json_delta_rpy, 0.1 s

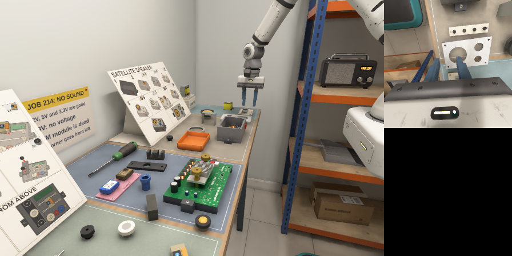R 499 -288 92, 0 1 -100, 100 -1 0, 35. Base. Camera 397 748 357, 32 -88 -35, -94 -34 -1

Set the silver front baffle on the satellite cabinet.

{"arm": {"position": {"x": -1.0, "y": -4.2, "z": -13.9}, "rotation": {"roll": 0.1, "pitch": 0.0, "yaw": 0.5}}}
